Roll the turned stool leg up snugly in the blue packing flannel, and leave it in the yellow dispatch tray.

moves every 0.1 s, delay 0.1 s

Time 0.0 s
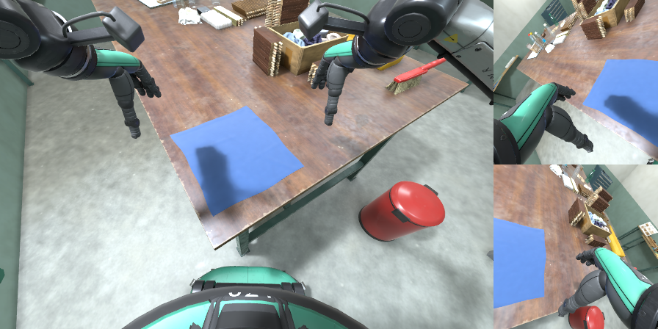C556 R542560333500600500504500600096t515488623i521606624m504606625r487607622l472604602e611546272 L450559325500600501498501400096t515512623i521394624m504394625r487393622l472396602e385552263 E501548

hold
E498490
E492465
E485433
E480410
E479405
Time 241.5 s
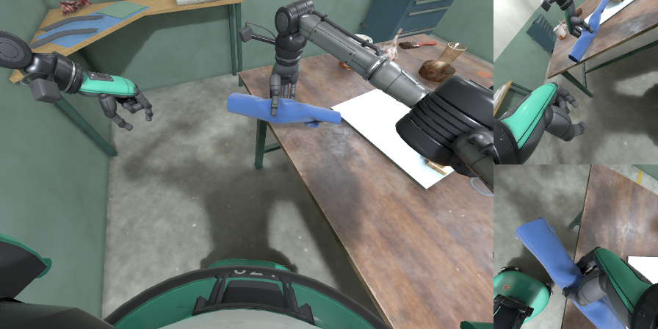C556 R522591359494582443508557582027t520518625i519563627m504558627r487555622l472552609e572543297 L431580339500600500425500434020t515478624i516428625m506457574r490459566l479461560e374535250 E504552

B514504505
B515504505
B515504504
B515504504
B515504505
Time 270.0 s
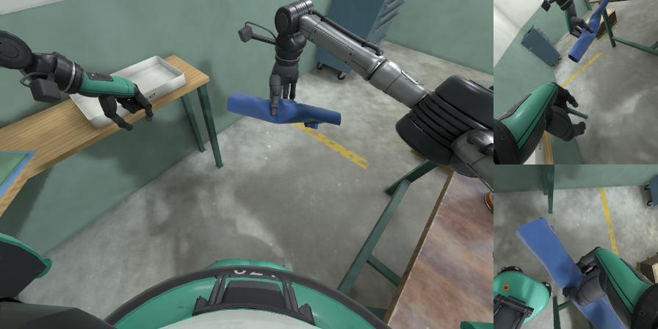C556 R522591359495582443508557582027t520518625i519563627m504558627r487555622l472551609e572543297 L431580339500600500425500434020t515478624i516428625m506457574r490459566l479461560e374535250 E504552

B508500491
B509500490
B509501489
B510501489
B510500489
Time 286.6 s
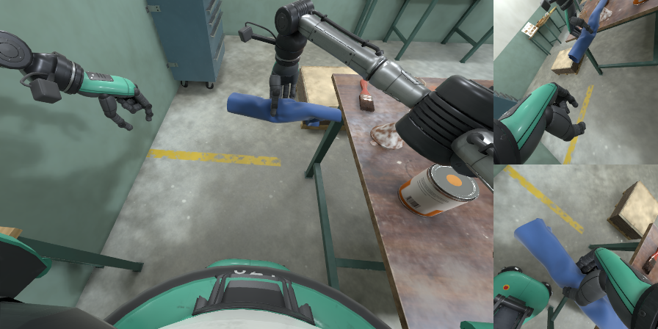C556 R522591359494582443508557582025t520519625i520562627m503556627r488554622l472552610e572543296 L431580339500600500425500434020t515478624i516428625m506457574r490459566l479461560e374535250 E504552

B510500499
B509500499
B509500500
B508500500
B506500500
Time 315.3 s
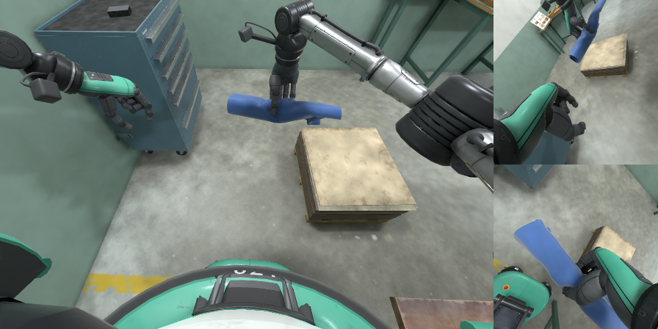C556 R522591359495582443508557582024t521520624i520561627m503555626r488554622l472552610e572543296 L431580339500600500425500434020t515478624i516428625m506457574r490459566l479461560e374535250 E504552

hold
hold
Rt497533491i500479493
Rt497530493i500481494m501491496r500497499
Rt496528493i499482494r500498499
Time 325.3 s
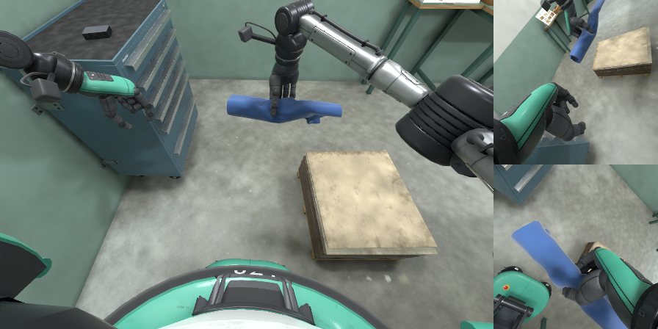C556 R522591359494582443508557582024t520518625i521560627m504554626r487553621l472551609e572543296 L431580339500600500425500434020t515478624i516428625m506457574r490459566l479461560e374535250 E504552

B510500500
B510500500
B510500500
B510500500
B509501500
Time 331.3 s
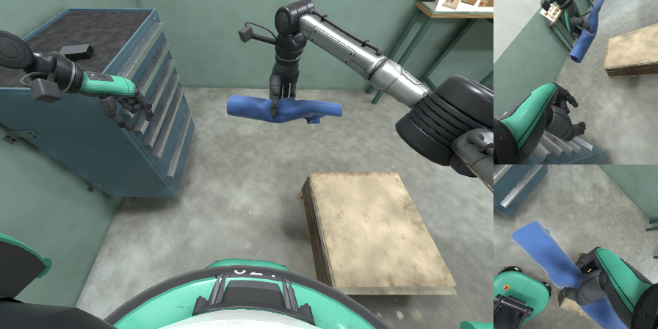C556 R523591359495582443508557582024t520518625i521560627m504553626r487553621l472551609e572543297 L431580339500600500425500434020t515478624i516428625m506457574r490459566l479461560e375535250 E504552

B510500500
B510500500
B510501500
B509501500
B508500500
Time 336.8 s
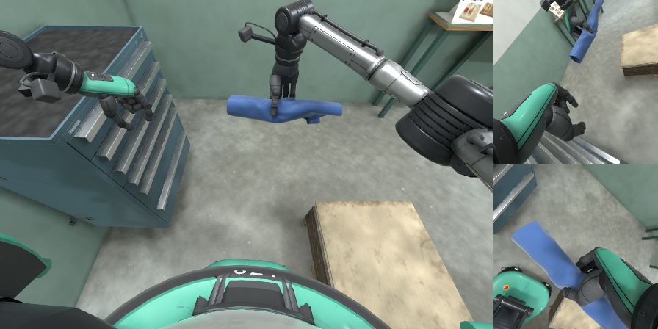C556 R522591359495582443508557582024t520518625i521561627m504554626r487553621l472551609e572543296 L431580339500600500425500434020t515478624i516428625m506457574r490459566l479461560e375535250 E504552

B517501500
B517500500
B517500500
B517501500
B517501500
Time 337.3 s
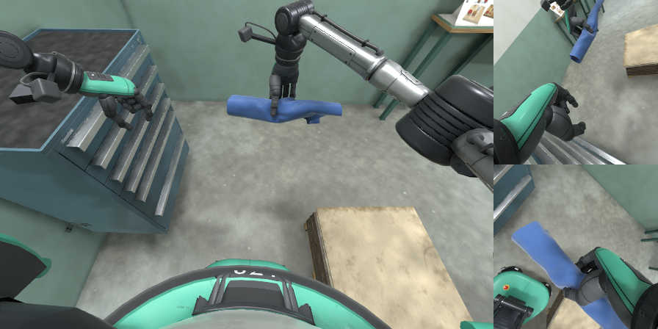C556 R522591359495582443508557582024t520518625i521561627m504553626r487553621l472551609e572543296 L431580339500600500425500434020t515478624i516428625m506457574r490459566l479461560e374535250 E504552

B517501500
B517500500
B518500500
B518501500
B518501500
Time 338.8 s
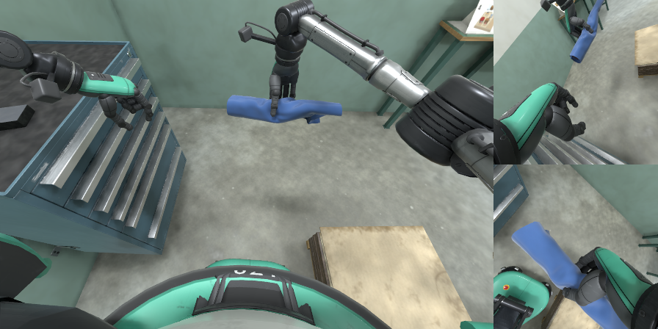C556 R522591359495582443508557582024t520518625i521561627m504554626r487553621l472551609e572543296 L431580339500600500425500434020t515478624i516428625m506457574r490459566l479461560e374535250 E504552

B518500501
B518500501
B518501500
B518501499
B518501500
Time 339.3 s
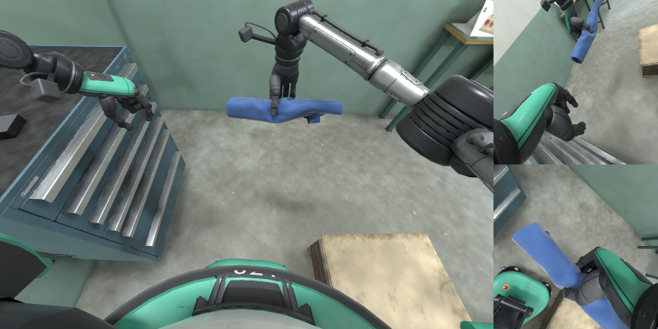C556 R522591359495582443508557582024t520518625i521561627m504554626r487553621l472551609e572543296 L431580339500600500425500434020t515478624i516428625m506457574r490459566l479461560e374535250 E504552

B518500500
B518500500
B518501500
B517501500
B517500500
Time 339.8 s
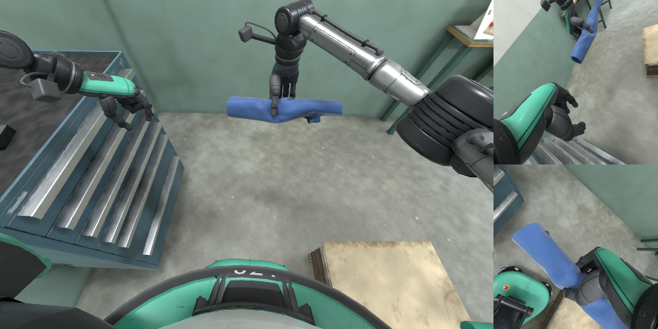C556 R522591359494582443508557582024t520518625i521561627m504554626r487553621l472551609e571543296 L431580339500600500425500434020t515478624i516428625m506457574r490459566l479461560e374535250 E504552

B517500500
B517501500
B517501500
B517500500
B517500500
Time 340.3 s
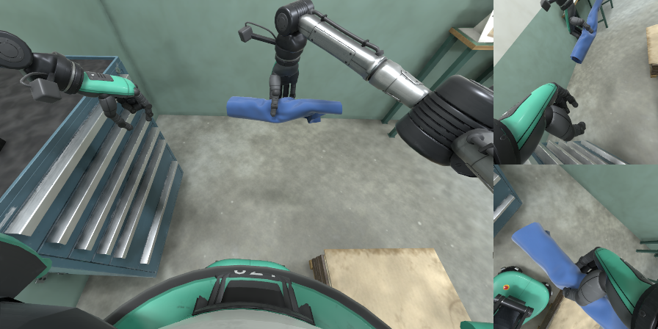C556 R522591359494582443508557582024t520518625i521561627m504554626r487553621l472551609e572543296 L431580339500600500425500434020t515478624i516428625m506457574r490459566l479461560e374535250 E504552

B516501500
B516501500
B516500500
B516500500
B515501500
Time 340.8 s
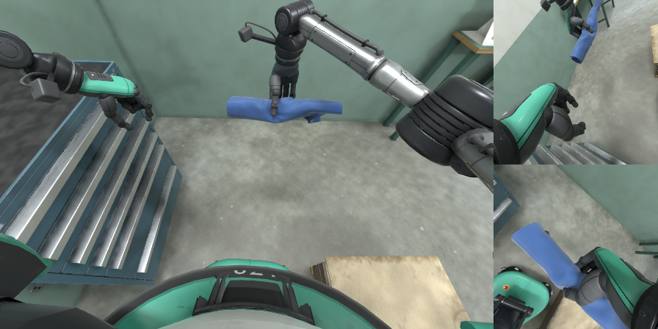C556 R522591359495582443508557582024t520518625i521561627m504554626r487553621l472551609e572543297 L431580339500600500425500434020t515478624i516428625m506457574r490459566l479461560e374535250 E504552

B515501500
B515500500
B515500500
B514501500
B514501500
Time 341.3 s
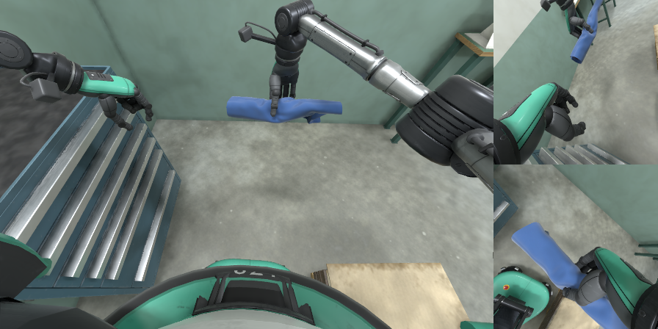C556 R522591359495582443508557582024t520518625i521561627m504554626r487553621l472551609e572543296 L431580339500600500425500434020t515478624i516428625m506457574r490459566l479461560e374535250 E504552

B514500500
B514500500
B513501500
B513501500
B513500500
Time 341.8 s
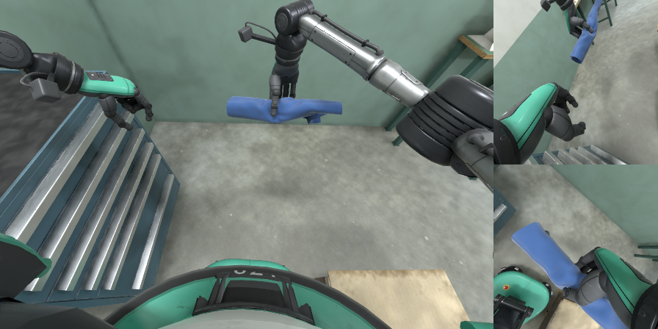C556 R522591359494582443508557582024t520518625i521561627m504554626r487553621l472551609e572543296 L431580339500600500425500434020t515478624i516428625m506457574r490459566l479461560e374535250 E504552

B512500500
B512500500
B512500500
B511501500
B511501500
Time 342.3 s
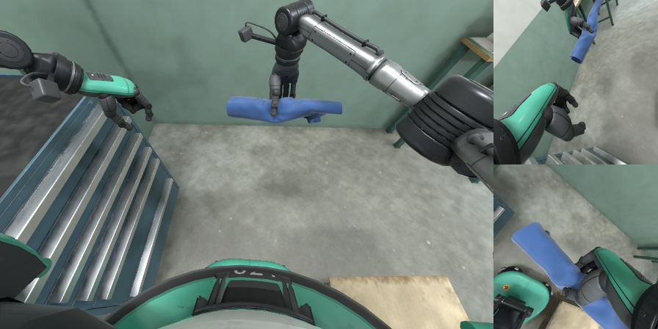C556 R522591359494582443508557582024t520518625i521561627m504554626r487553621l472551609e572543296 L431580339500600500425500434020t515478624i516428625m506457574r490459566l479461560e374535250 E504552

B511500500
B510500501
B509500500
B509500500
B509500500
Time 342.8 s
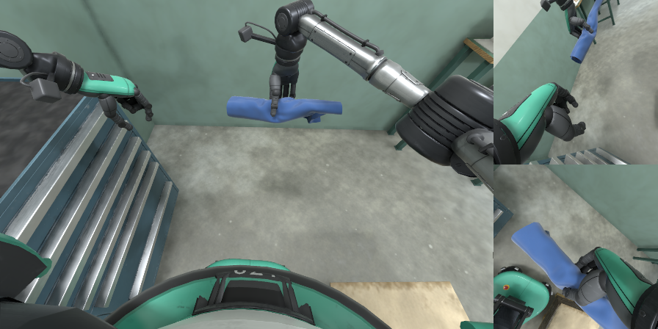C556 R522591359494582443508557582024t520518625i521561627m504554626r487553621l472551609e572543296 L431580339500600500425500434020t515478624i516428625m506457574r490459566l479461560e374535250 E504552

B509501500
B508501500
B508500500
B508500500
B507500500
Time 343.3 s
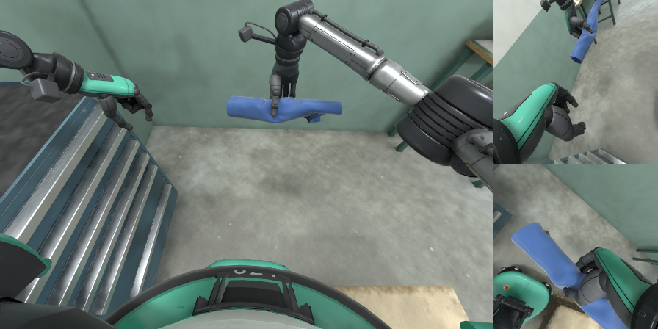C556 R523591359495582443508557582024t520518625i521561627m504554626r487553621l472551609e572543296 L431580339500600500425500434020t515478624i516428625m506457574r490459566l479461560e375535250 E504552

B506500500
B506500500
B506501500
B505500500
B505500500
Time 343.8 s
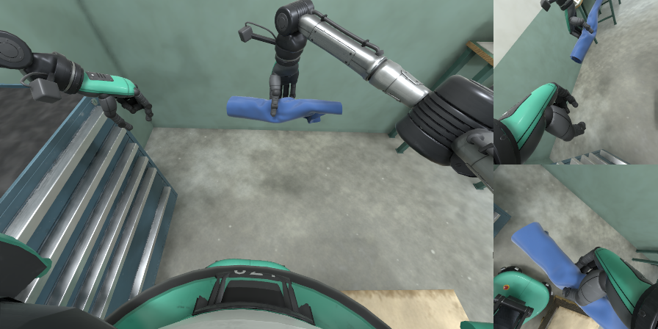C556 R522591359494582443508557582024t520518625i521561627m504554626r487553621l472551609e572543296 L431580339500600500425500434020t515478624i516428625m506457574r490459566l479461560e374535250 E504552

B504500500
B504500500
B503500500
B503500500
B503500500
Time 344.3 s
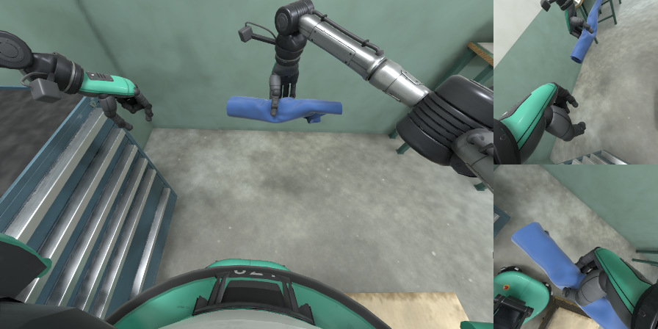C556 R522591359494582443508557582024t520518625i521561627m504554626r487553621l472551609e572543296 L431580339500600500425500434020t515478624i516428625m506457574r490459566l479461560e374535250 E504552

hold
B501500500
hold
B501500500
hold
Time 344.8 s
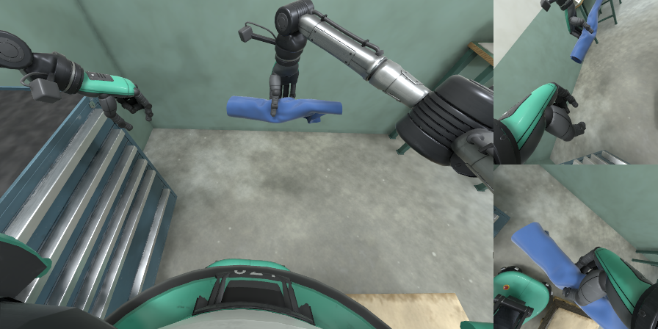C556 R522591359495582443508557582024t520518625i521561627m504554626r487553621l472551609e572543296 L431580339500600500425500434020t515478624i516428625m506457574r490459566l479461560e374535250 E504552

hold
hold
hold
hold
hold
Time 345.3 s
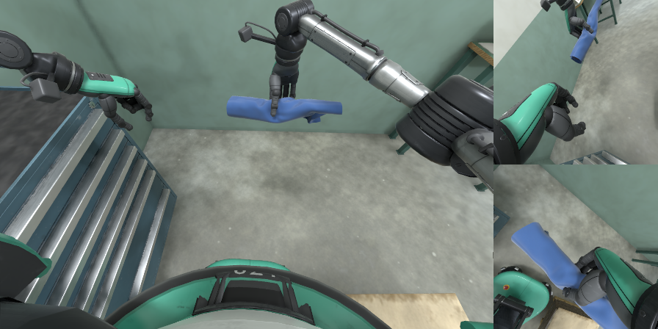C556 R522591359495582443508557582024t520518625i521561627m504554626r487553621l472551609e572543296 L431580339500600500425500434020t515478624i516428625m506457574r490459566l479461560e374535250 E504552

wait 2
B501500499
B502500497
B504500495
B506500493
B507500492
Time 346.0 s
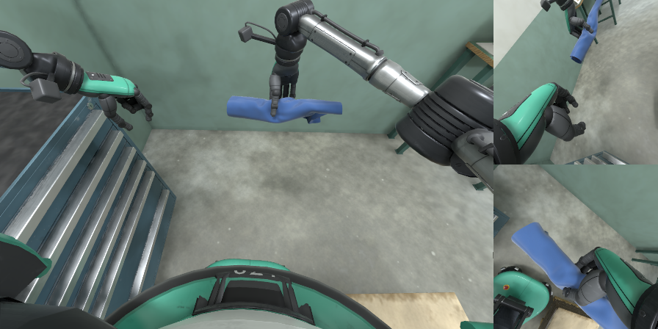C556 R522591359495582443508557582024t520518625i521561627m504553626r487553621l472551609e572543297 L431580339500600500425500434020t515478624i516428625m506457574r490459566l479461560e374535250 E504552

B508500491
B509500489
B509500488
B509500488
B510500488
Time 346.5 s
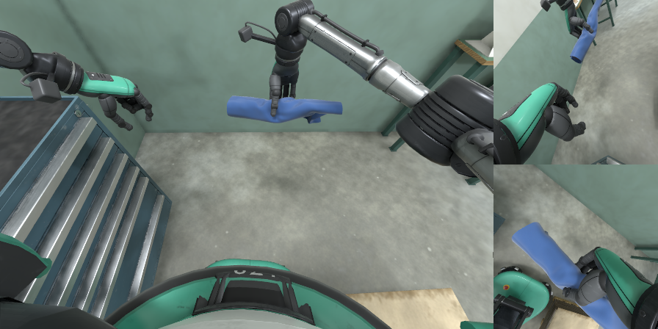C556 R522591359495582443508557582024t520518625i521561627m504553626r487553621l472551609e572543296 L431580339500600500425500434020t515478624i516428625m506457574r490459566l479461560e374535250 E504552

B511500487
B511500487
B510500488
B509500489
B508500490
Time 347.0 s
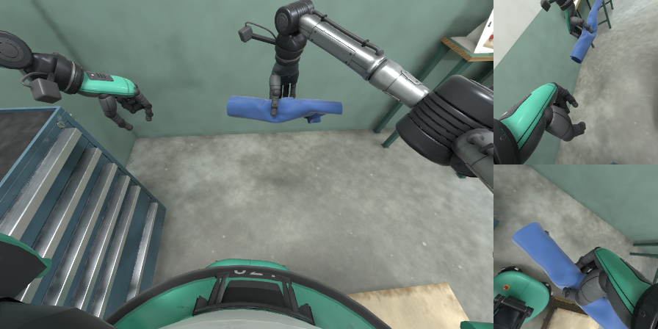C556 R522591359494582443508557582024t520518625i521561627m504553626r487553621l472551609e572543296 L431580339500600500425500434020t515478624i516428625m506457574r490459566l479461560e374535250 E504552

B507500491
B506500492
B505500494
B504500496
hold
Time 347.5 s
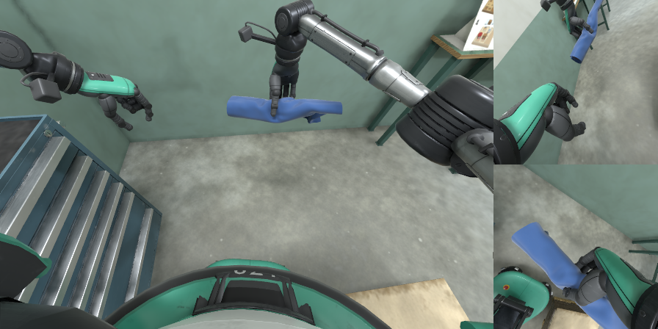C556 R522591359494582443508557582024t520518625i521561627m504553626r487553621l472551609e572543296 L431580339500600500425500434020t515478624i516428625m506457574r490459566l479461560e374535250 E504552

hold
B501500498
B503500496
B504500495
B506500493
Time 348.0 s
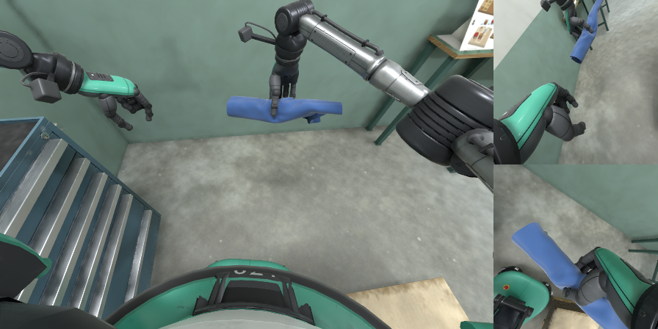C556 R522591359495582444508557582024t520518625i521561627m504553626r487553621l472551609e572543297 L431580339500600500425500434020t515478624i516428625m506457574r490459566l479461560e374535251 E504552

B507500491
B508500490
B509500489
B510500488
B510500488
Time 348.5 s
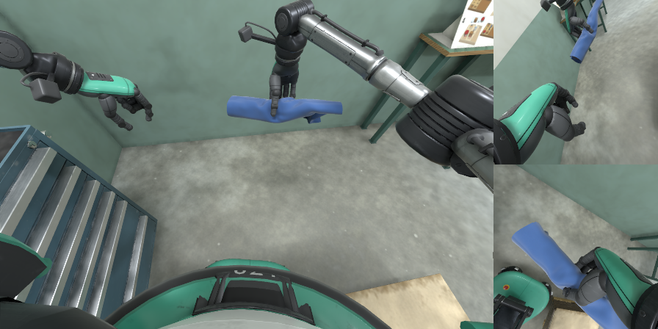C556 R522591359495582443508557582024t520518625i521561627m504553626r487553621l472551609e572543297 L431580339500600500425500434020t515478624i516428625m506457574r490459566l479461560e374535250 E504552

B510500487
B510500487
B510500488
B510500489
B509500489
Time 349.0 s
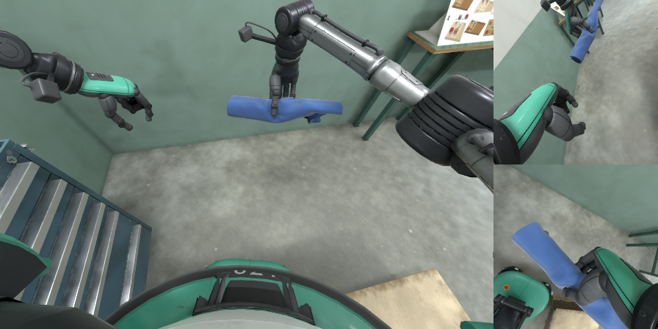C556 R522591359494582443508557582024t520518625i521561627m504553626r487553621l472551609e572543296 L431580339500600500425500434020t515478624i516428625m506457574r490459566l479461560e374535250 E504552

B508500490
B507500491
B506500493
B504500495
B503500497
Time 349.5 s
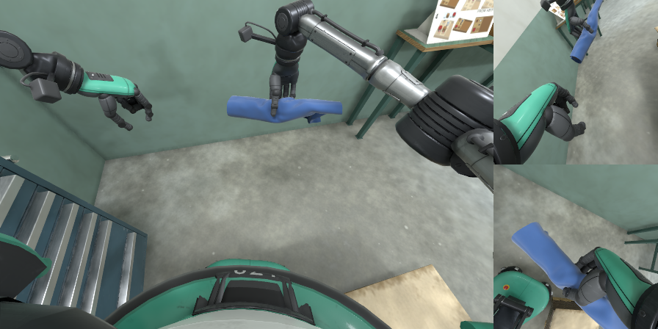C556 R522591359494582443508557582024t520518625i521561627m504553626r487553621l472551609e572543296 L431580339500600500425500434020t515478624i516428625m506457574r490459566l479461560e374535250 E504552

hold
B501500499
B502500497
B503500495
B505500494
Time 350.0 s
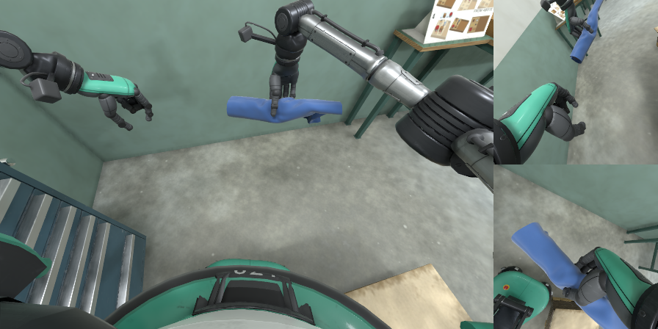C556 R522591359495582443508557582024t520518625i521561627m504553626r487553621l472551609e572543297 L431580339500600500425500434020t515478624i516428625m506457574r490459566l479461560e374535250 E504552

B506500493
B507500491
B508500490
B510500489
B510500488
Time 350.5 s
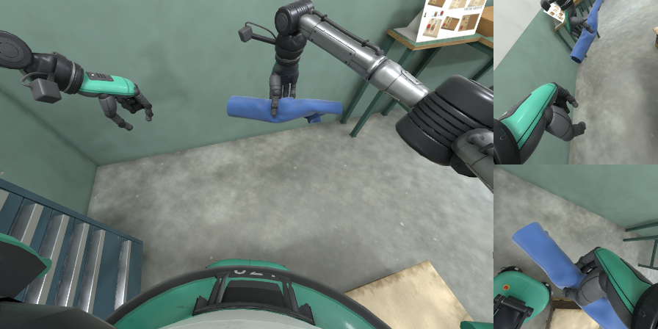C556 R522591359495582443508557582024t520518625i521561627m504553626r487553621l472551609e572543297 L431580339500600500425500434020t515478624i516428625m506457574r490459566l479461560e374535250 E504552

B510500487
B510500487
B511500487
B510500488
B509500489
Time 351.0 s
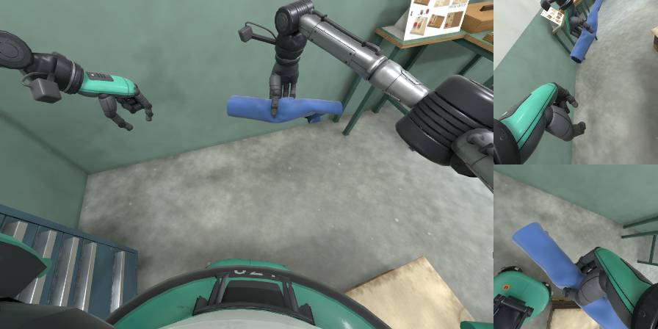C556 R522591359494582443508557582024t520518625i521561627m504553626r487553621l472551609e572543297 L431580339500600500425500434020t515478624i516428625m506457574r490459566l479461560e374535250 E504552

B509500489
B508500490
B506500492
B505500494
B504500496
